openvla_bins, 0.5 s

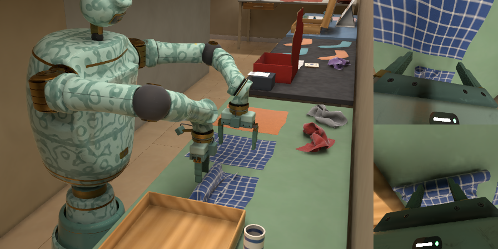R 49 158 1357, 0 92 38, 35 -36 87, 61. L 179 67 1505, 0 93 38, 93 14 -35, 110. Base. Camera 1512, 0 -93 -38

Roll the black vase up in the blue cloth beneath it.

146 128 120 128 128 128 141 128 128 128 128 128 128 255 128 128 128
